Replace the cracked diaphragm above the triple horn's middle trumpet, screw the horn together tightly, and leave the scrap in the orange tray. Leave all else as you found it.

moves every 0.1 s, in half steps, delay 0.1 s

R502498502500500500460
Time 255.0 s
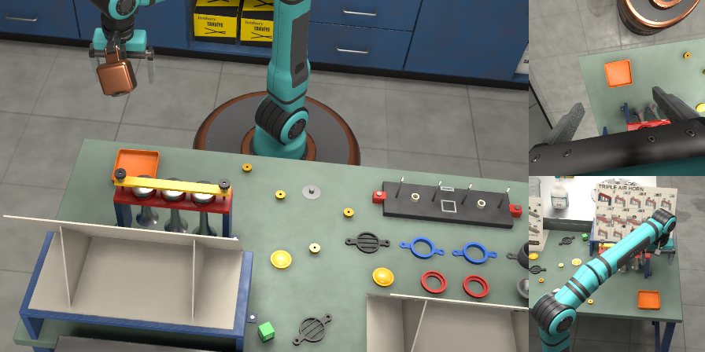C550 R435767543500600500600500501110

R513496491500504500460
R529496476500510500460
R555494449500524500468
R580494426500538500500
R595494409500552500500
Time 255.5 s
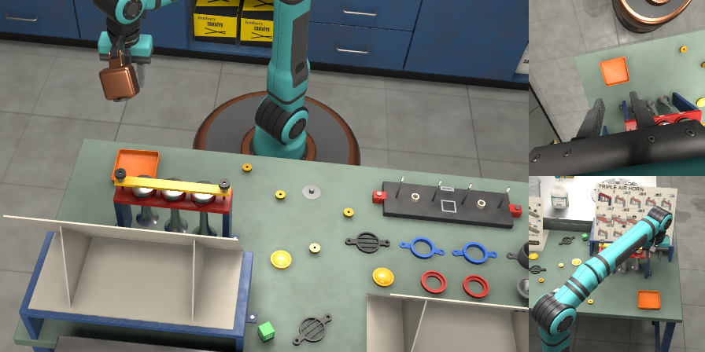C550 R440767538500600500600500493041

R603494401498562500500
R604494399498570500500
R606494399498576500500
R606496397498578500500
R606496397498578500500
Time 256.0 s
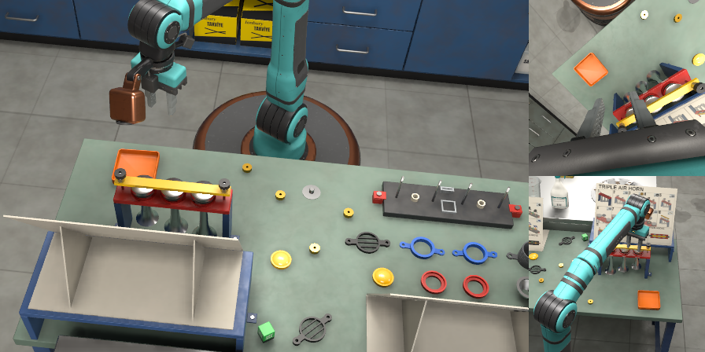C550 R461766517500600500586501449041

R606494399498576500500
R604494399500574498500
R601494401500566498500
R597494407500558498500
R584496420498544500500
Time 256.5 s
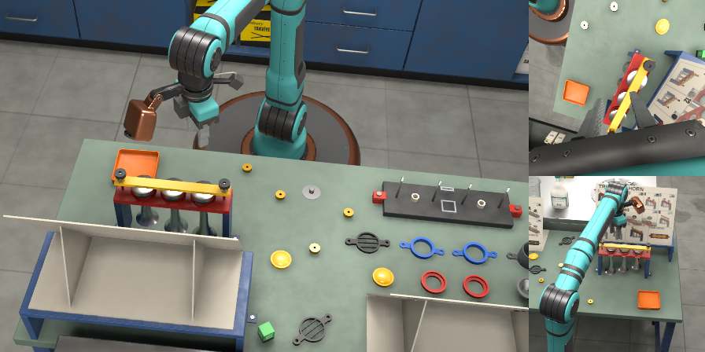C550 R482765496500600501548501412041

R567494440498530500500
R542496462498516500500
R523496481
hold
hold
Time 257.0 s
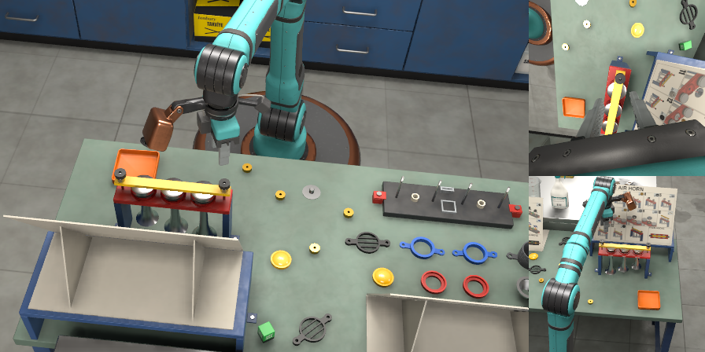C550 R493765486500600500532500405041

hold
hold
hold
R502496504
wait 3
R502500502500502500500
R504514500500506500500
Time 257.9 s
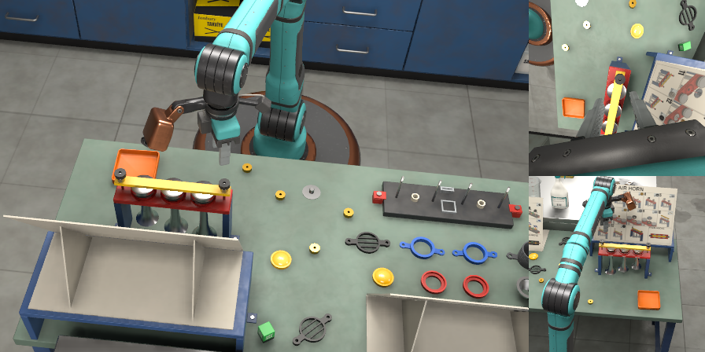C550 R493765486500600500532500405041

R508532498500514500500
R510558497500530500500
R512578495500544500500
R510590495500552500500
R510590497500550500500
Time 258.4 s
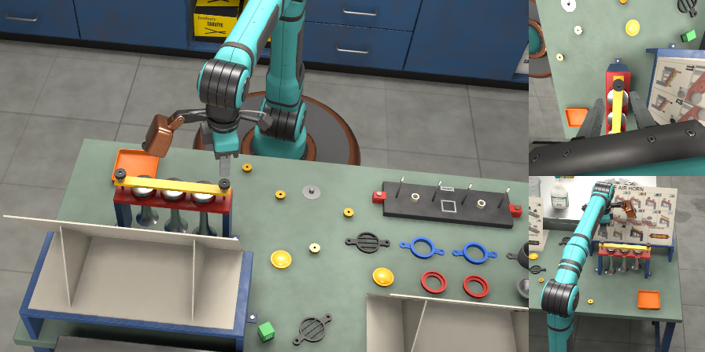C550 R494775485500600500514500401041

R506574500500538500500
R504556502500526500500
R502534502500514500500
R502520502
hold
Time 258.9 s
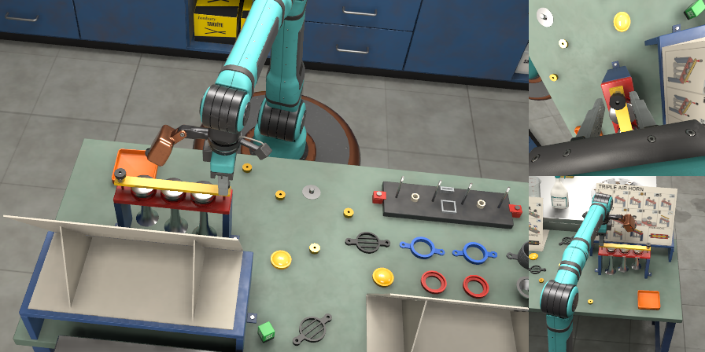C550 R495789484500600500491500400041

hold
R500498502
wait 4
R500496500
R500496500500500502473
hold
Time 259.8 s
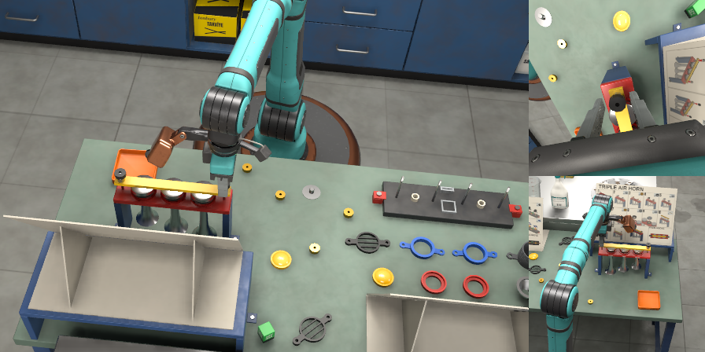C550 R495789484500600500491500400041

R502498502
hold
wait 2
R502498502498454500500
R502498502500406500500
R502498502500368500500
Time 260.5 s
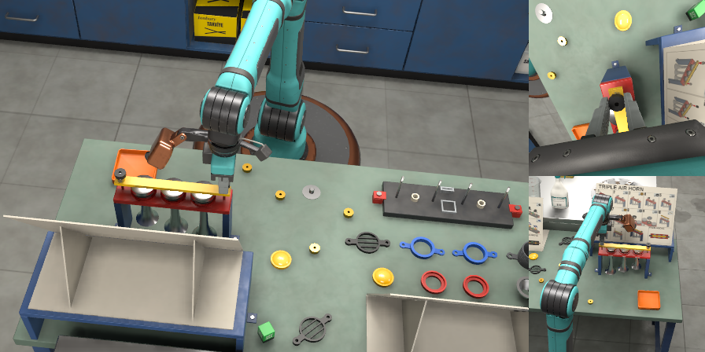C550 R495789484500600500502500400024

R502498502500358500500
R502498502500358498500
R502498502500356498500
R502498502500356498500
R502498502500356498500
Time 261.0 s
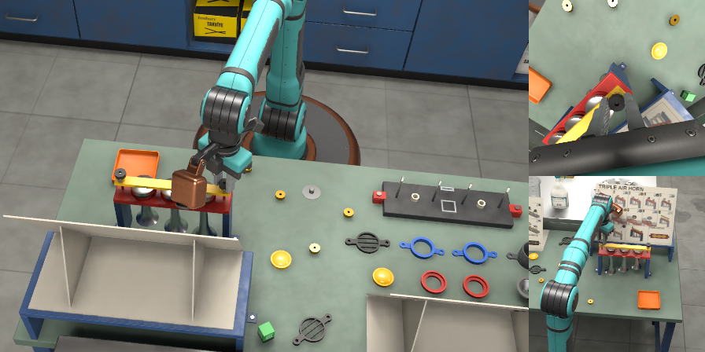C550 R495789484499600500586500449024

R502498502500356498500
R502498504500356498500
R502498504500356500500
R502498504500356500500
R502498504500356500500
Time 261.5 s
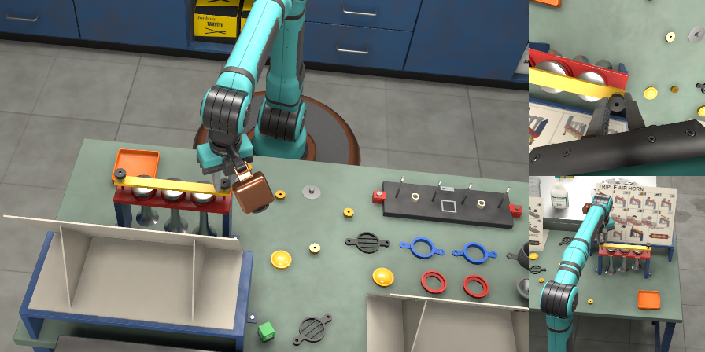C550 R495789484500600500588500548024

R502498502502356500500
R502498502502356500500
R500498502502356500500
R500498502502356500500
R500498502502356500500
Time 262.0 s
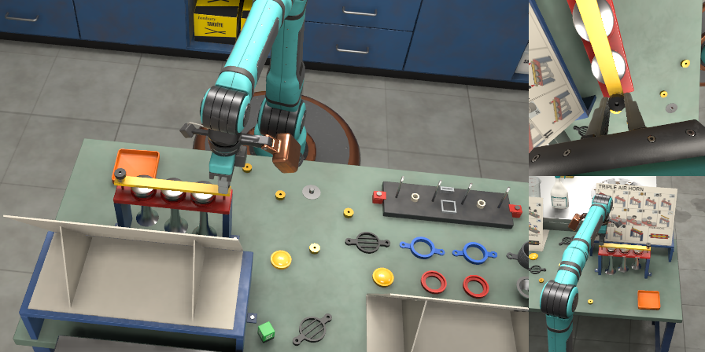C550 R495789484500600499503501600024

R500498502502358500500
R500498502502368500500
R500498502502388500500
R500498502500428502500
R500498502500464502510
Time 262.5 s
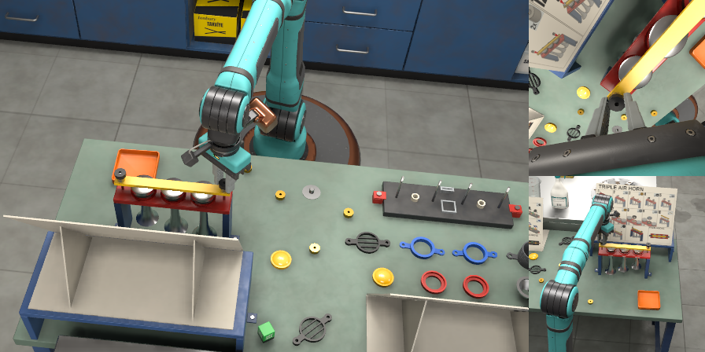C550 R495789484501600500421501562024

R500498502500488502509
hold
R502496502
hold
hold
hold
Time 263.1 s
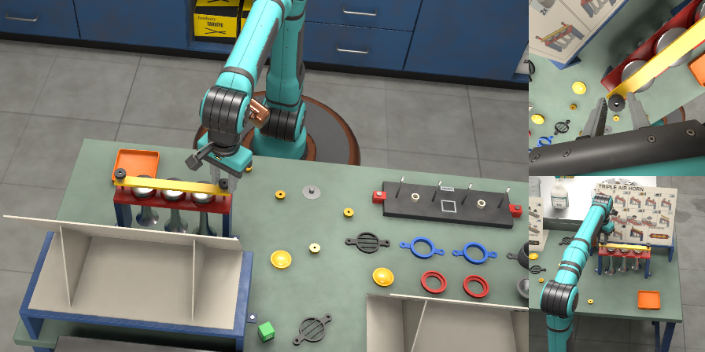C550 R495789484500600500416500554033

hold
R502498502500508500500
R502498502500546500500
R502498502500592500500
R502498502500628500500
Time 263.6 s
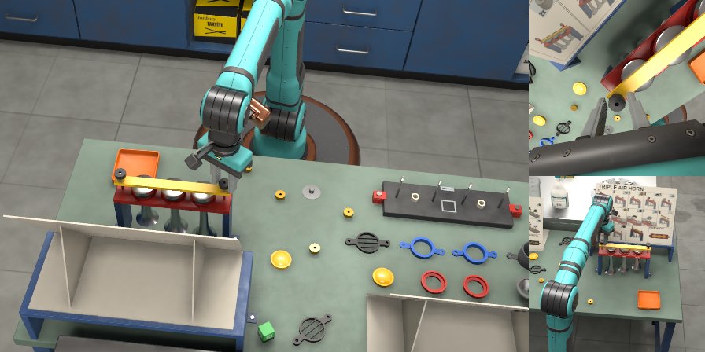C550 R495789484500600500419500559033

R502498502500640500500
R500498502498644500500
R500498502498644500500
R500496502498644500500
R502496502498644500500
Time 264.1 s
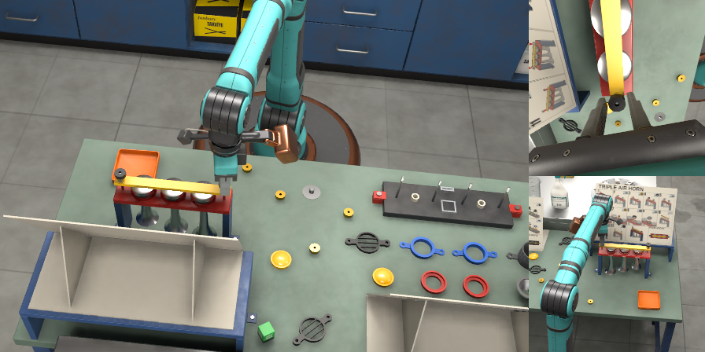C550 R495789484500600500502500600033

R502496502500644500500
R502498502500644500500
R502498502500642500500
R502498502498642502500
R502496504498642502500
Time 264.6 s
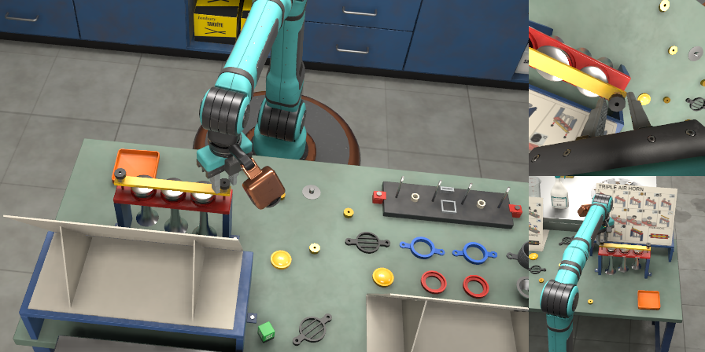C550 R495789484500600501587499549033

R502496504498644502500
R502498502500644500500
R502498502500644500500
R502498500500644500500
R500498502500644502500
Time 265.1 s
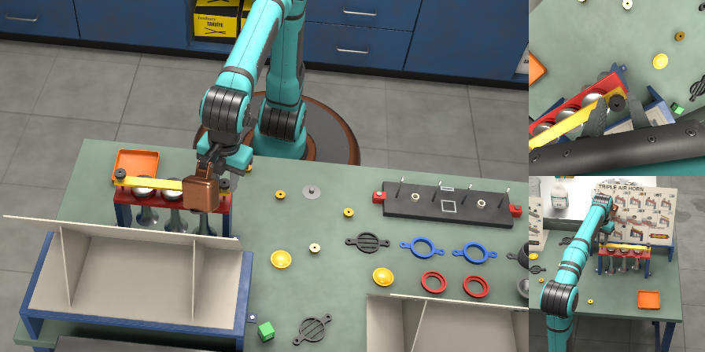C550 R495789484501600500586500450033

R500498502500642502500
R500498502500642502500
R502496502500642500500
R502496502500644500500
R502498502502644500500
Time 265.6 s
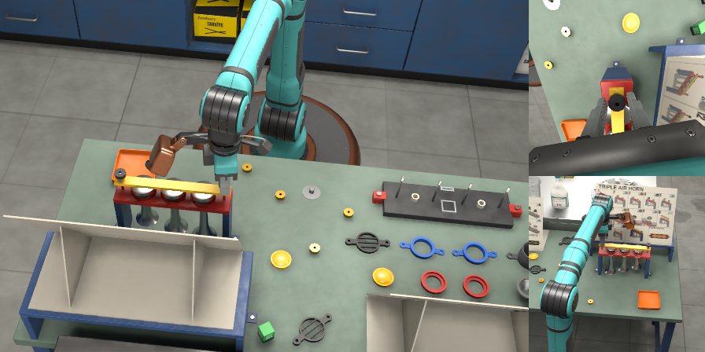C550 R495789484500600500501500400033

R502498502502644500500
R502498502502644500500
R502498502500642500500
R502498502500640500500
R502498502500608500500
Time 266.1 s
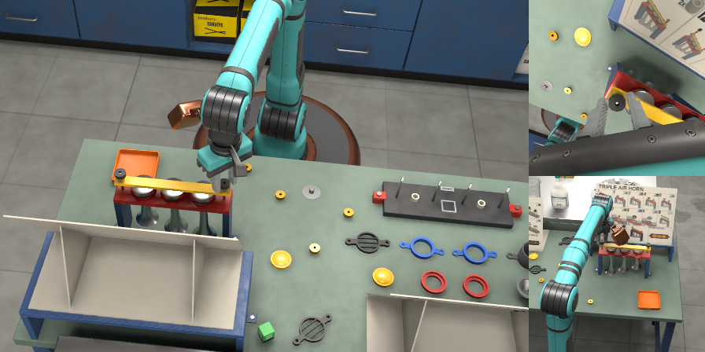C550 R495789484500600500414500449033

R502498502500564500482
hold
R502496502
hold
hold
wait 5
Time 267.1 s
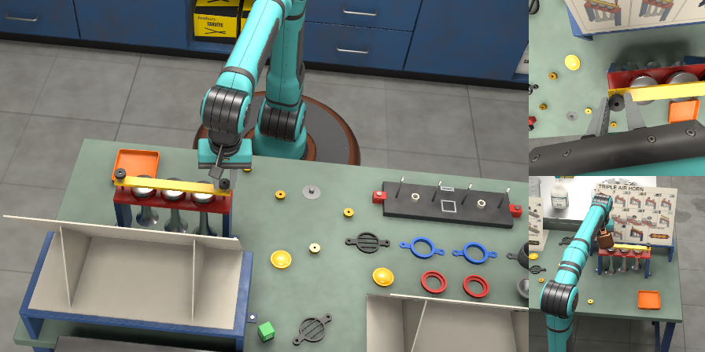C550 R495789484500600500400500495024

R502494502500454498500
R502494502500408498500
R502494502500368500500
R502494502500358500500
R502494502500356500500
R504494502500356500500
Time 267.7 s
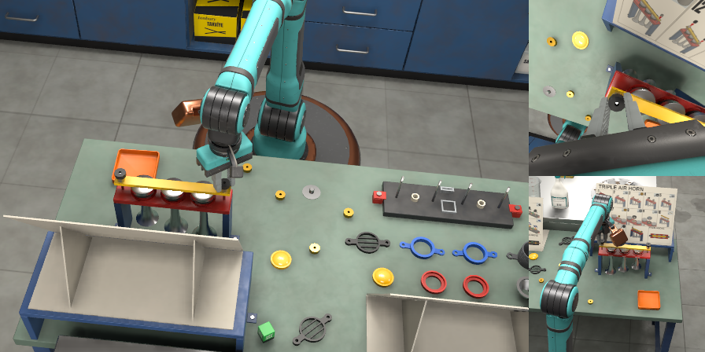C550 R495789484500600500421500439024

R504494502500356500500
R504494502500356500500
R504494502500356500500
R502494502500356500500
R502494502500354500500
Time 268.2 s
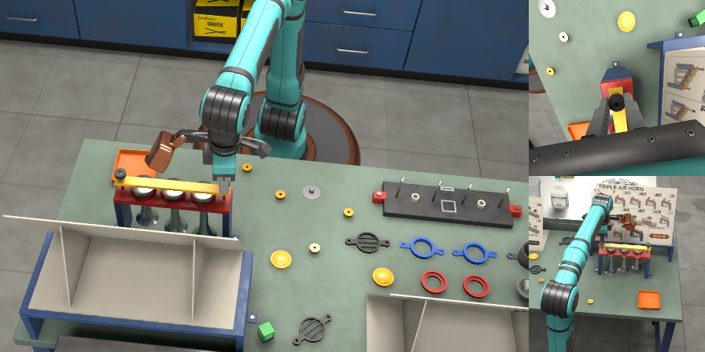C550 R495789484500600500512500401024

R504494502500356500500
R504494502500356500500
R504494502500356500500
R504494502500356500500
R502494502500356500500
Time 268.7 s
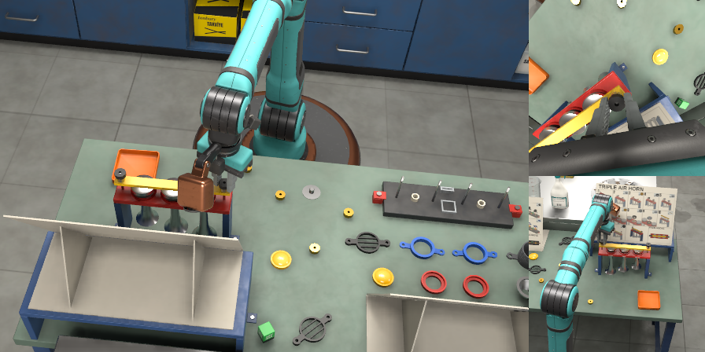C550 R495789484500600500592500460024

R502494502500356500500
R502494502500356498500
R502494502500356498500
R502494502500356498500
R502494502500356500500
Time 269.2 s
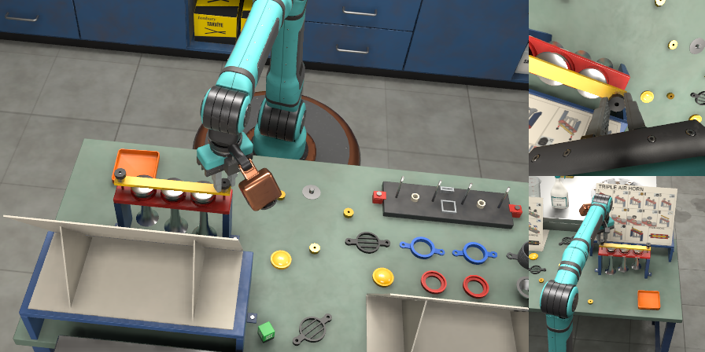C550 R495789484500600500581500559024

R502494502500356500500
R502494502500356500500
R502494502500356500500
R502494502500356500500
R502494502500356500500
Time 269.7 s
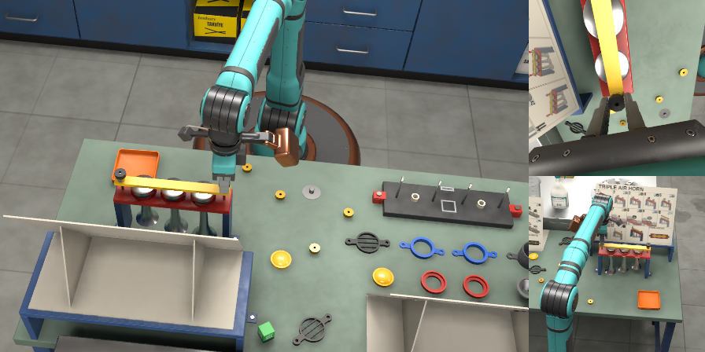C550 R495789484500600500490500600024

R502494502502360500500
R502494502500392500500
R502496502500436500510
R502496502500474500509
R502496502
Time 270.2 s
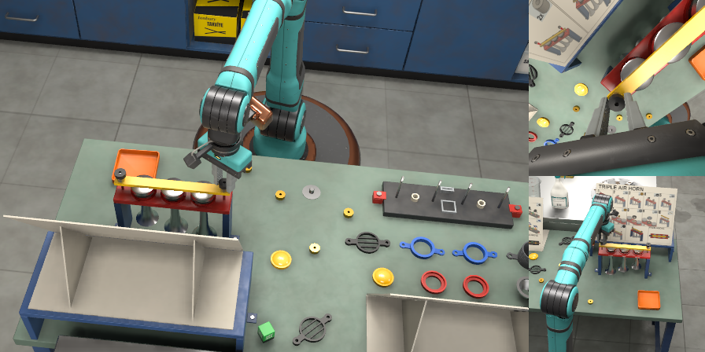C550 R495789484500600500417501556033

hold
hold
hold
hold
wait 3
R500500502
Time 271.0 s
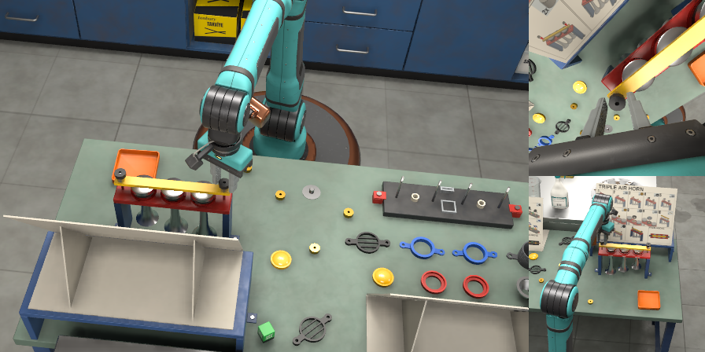C550 R495789484500600500416500554033

hold
hold
hold
R502496502500546500500
R502496502500592500500
R502496502500632500500
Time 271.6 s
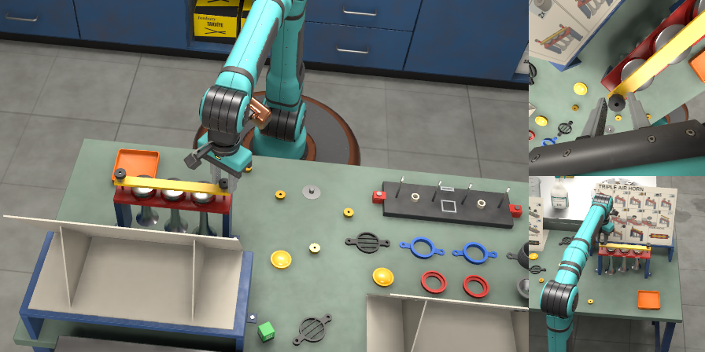C550 R495789484500600500422500563033

R502498502500642500500
R502498502500644500500
R502498502500644500500
R502498502500644500500
R500498502500644500500
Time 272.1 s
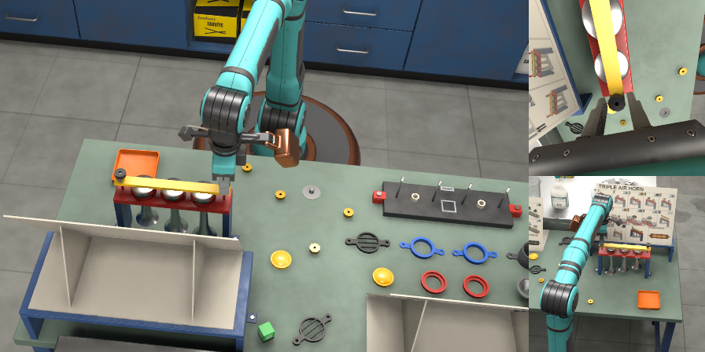C550 R495789484500600500512500599033

R500498502498644500500
R500496502498644502500
R502496504498644502500
R502496502500642502500
R502498502500642500500
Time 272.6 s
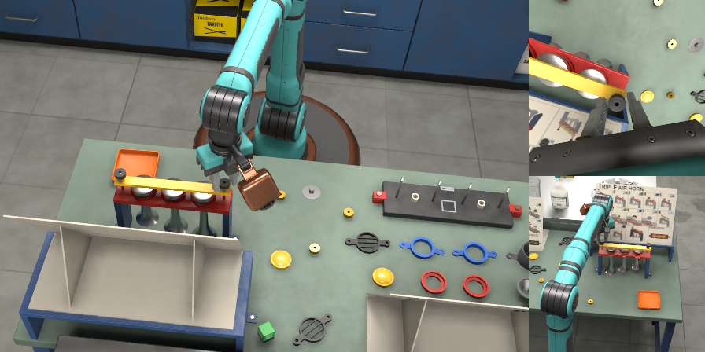C550 R495789484500600500592500539033

R502498502498642500500
R502498502498644500500
R502496504500644502500
R502498502500644502500
R502498502500644502500
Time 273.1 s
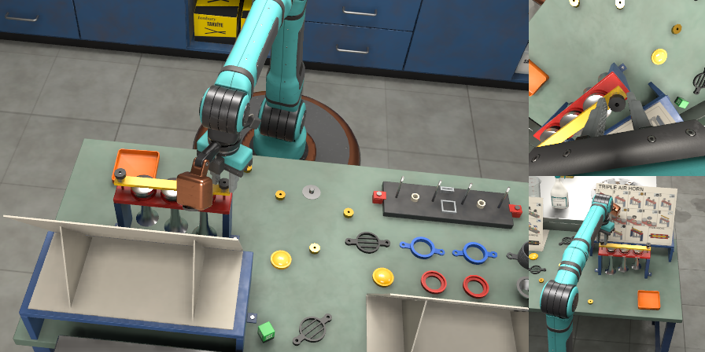C550 R495789484500600500581500441033

R502498502500644502500
R502496502500644500500
R500498502500642500500
R500498500500642500500
R502498502500642500500
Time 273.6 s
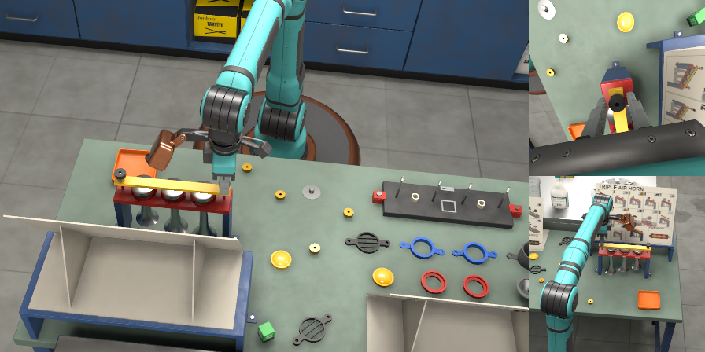C550 R495789484500600500490500400033

R502498502502644500500
R502498502502644500500
R502498502502642500500
R502498502500640500500
R502496502500608500500
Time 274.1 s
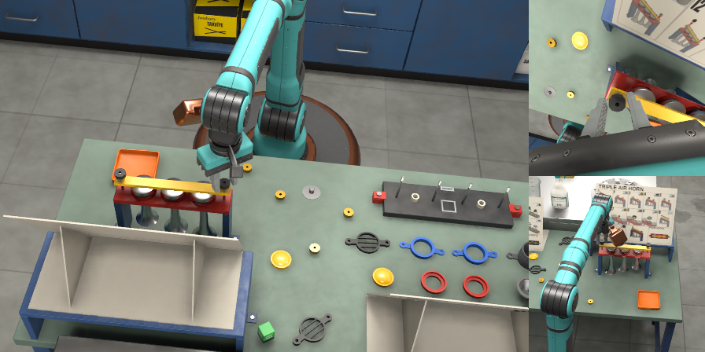C550 R495789484500600500409500458033

R500496502500564500482
hold
hold
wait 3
R502498502500454500500
R502498502500408500500
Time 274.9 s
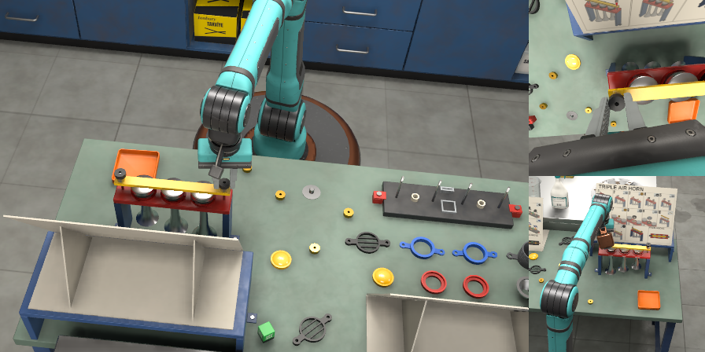C550 R495789484500600500400500494024

R502498502500368500500
R502498502500358500500
R502498502500356500500
R502498502500356500500
R502498502500356500500
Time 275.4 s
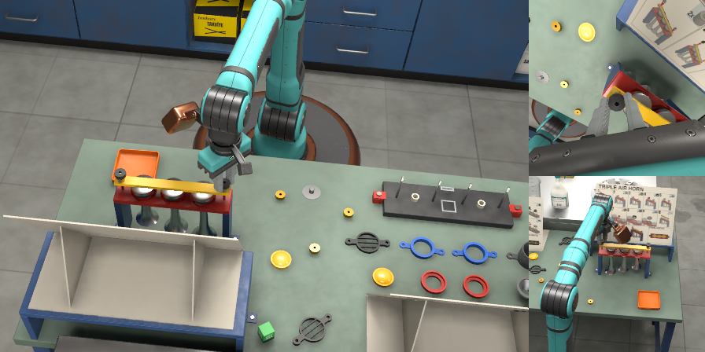C550 R495789484500600500436500424024

R504498502500356500500
R504498502500356500500
R504498502502356500500
R504498502502356500500
R502498502500356500500
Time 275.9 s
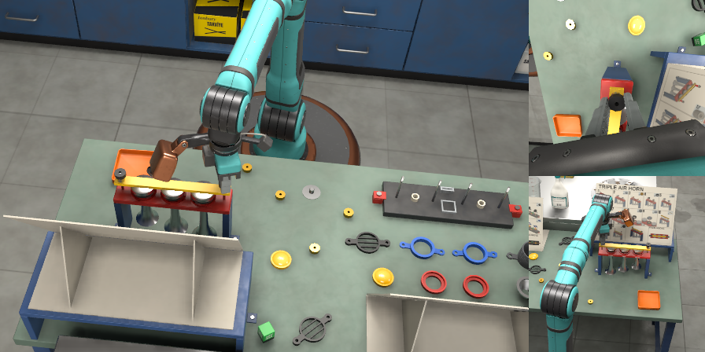C550 R495789484500600500533500406024

R502498502500356500500
R502498504500356500500
R502498504500356500500
R502498504500358500500
R502498504500358500500
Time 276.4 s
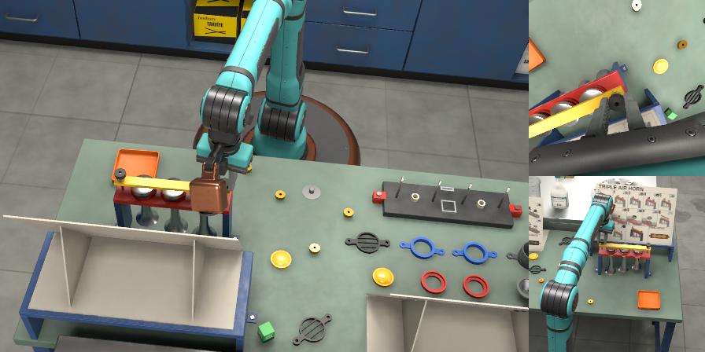C550 R495789484500600500598500481024

R502498504500356500500
R502498504500356500500
R502498504500356500500
R502498504500356500500
R502498502500356500500
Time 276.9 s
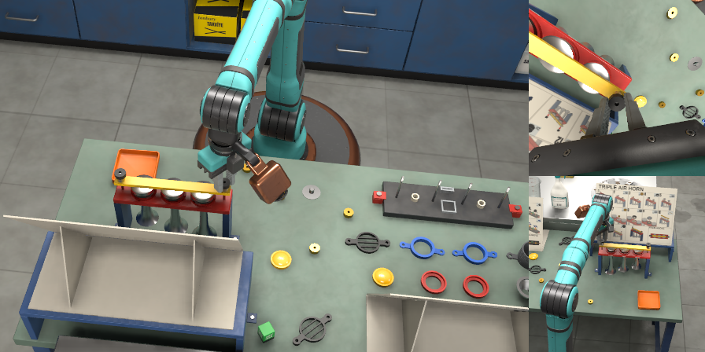C550 R495789484500600500567500575024

R502498502502356500500
R502498502502356500500
R502498502502356500500
R502498502500358500500
R502498502500362500500
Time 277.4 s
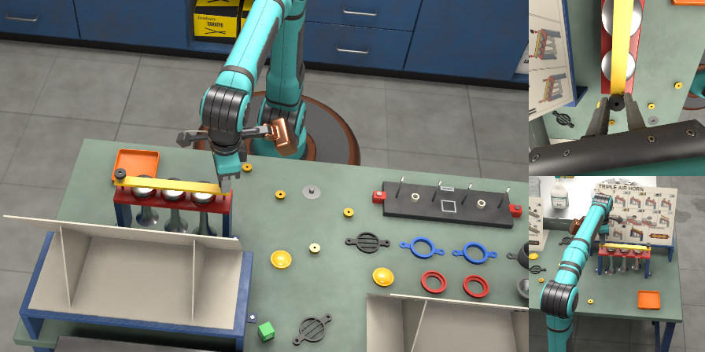C550 R495789484500600500469500595024

R502498502500394500500
R502498502500436502510
R502498502500476502509
hold
R500496502500500500500
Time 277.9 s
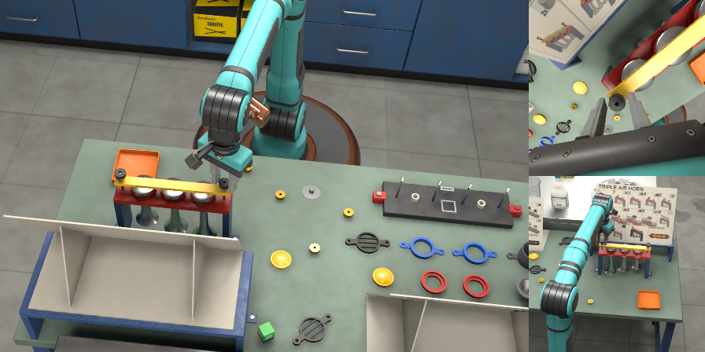C550 R495789484500600500416500554033

hold
hold
R502498502
hold
hold
R502498502500546500500
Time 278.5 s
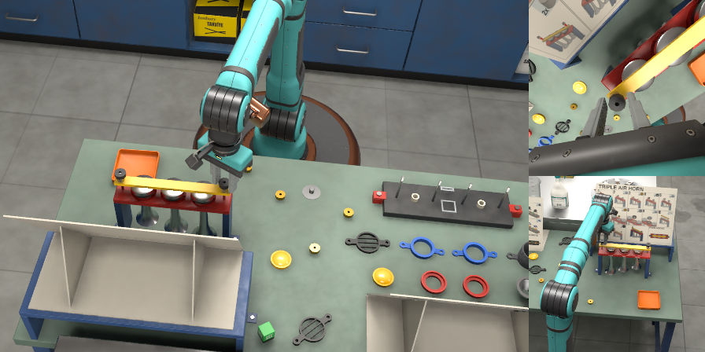C550 R495789484500600500416500554033

R502498502500592500500
R502498502500632500500
R500496502500642500500
R500496502500644500500
R500496502500644500500
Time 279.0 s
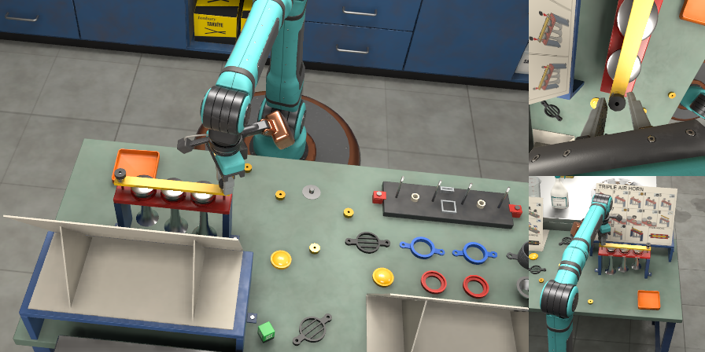C550 R495789484500600500471500596033

R502498502498644500500
R502498504498644500500
R502498504498644500500
R502498502498644500500
R502498502500644500500
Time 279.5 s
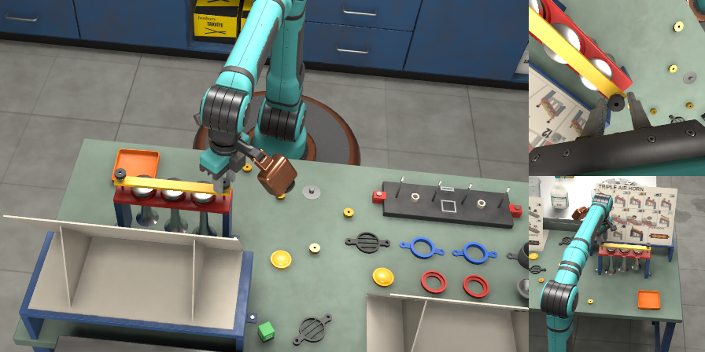C550 R495789484500600500568500573033

R502498502500642500500
R500496502500642502500
R500496502500642502500
R502496502500644502500
R502498502498644502500
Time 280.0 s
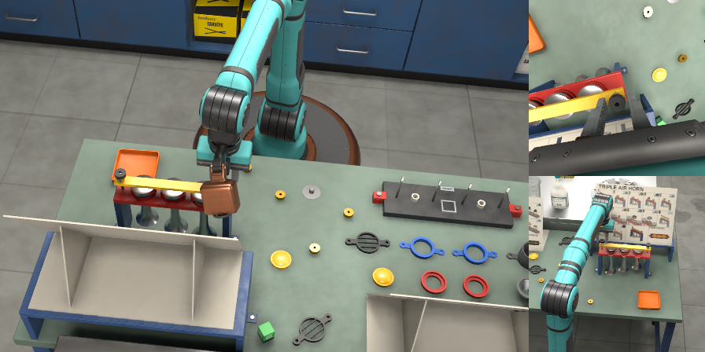C550 R495789484500600500598500479033

R502498502500644502500
R502498502500644502500
R502498502500644500500
R502498502500642500500
R502496502500642500500
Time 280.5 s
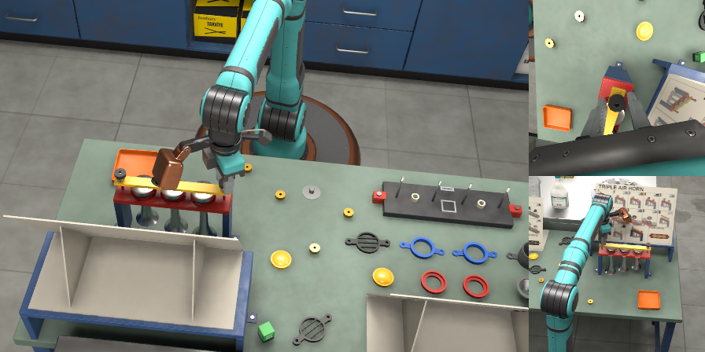C550 R495789484500600500531500405033

R502496502500642502500
R502498502502644502500
R502498502502644500500
R500498502500644500500
R500498500500642500500
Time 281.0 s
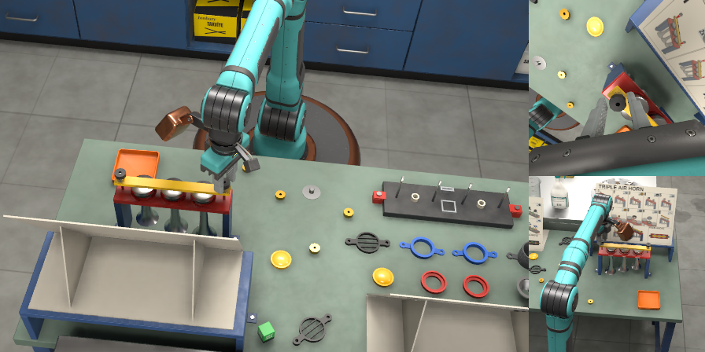C550 R495789484500600500434500425033

R500498502500640500500
R502498502500608500500
R502498502500564500481
hold
hold
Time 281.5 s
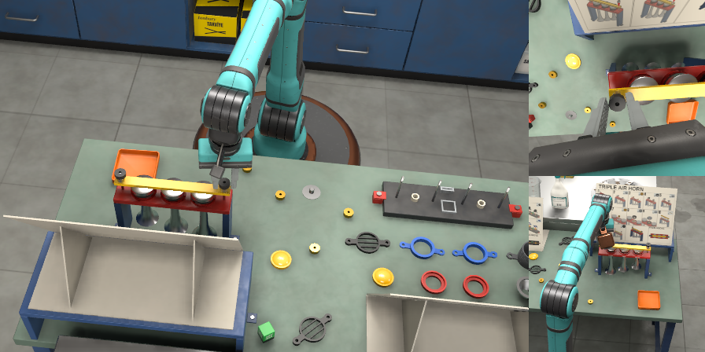C550 R495789484499600500400499494025

hold
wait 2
R502496502500454498500
R502496502500408498500
R502496502500368498500
R502496502500358500500
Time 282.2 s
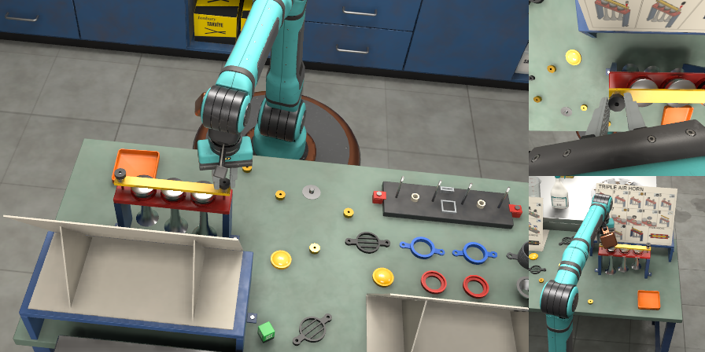C550 R495789484500600500403500475024

R502496502500356500500
R502496502500356500500
R502496502500356500500
R502496502500358500500
R502496502500358500500
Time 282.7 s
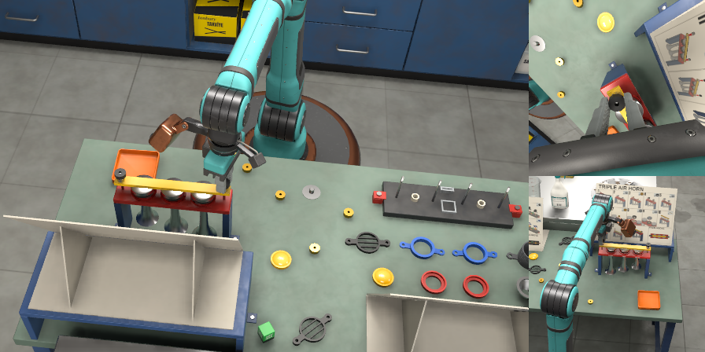C550 R495789484500600500472500404024

R502496502500358500500
R502496502500356500500
R502496502500356500500
R502496502500356500500
R502496502500356500500
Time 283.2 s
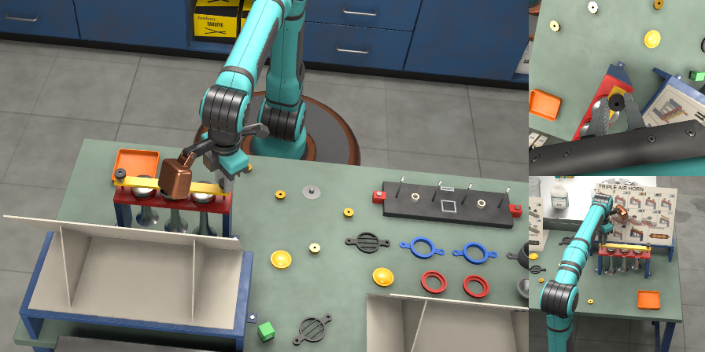C550 R495789484500600500568500427024

R502496502500356500500
R502496502500356500500
R502496502500356500500
R502496502500356500500
R502496502500358500500
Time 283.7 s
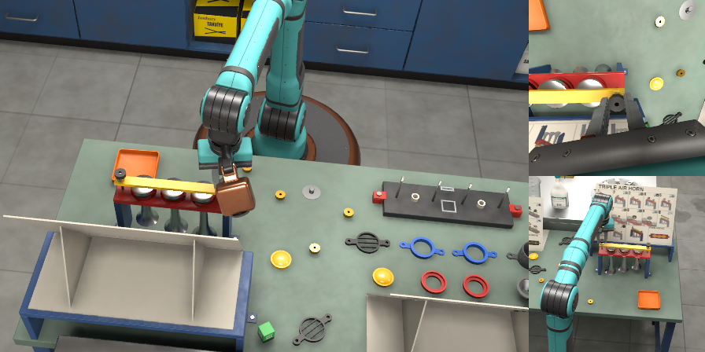C550 R495789484500600500598500522024

R502496502500358500500
R502496502500358500500
R502496502500356500500
R502496502500356500500
R502496502500356500500
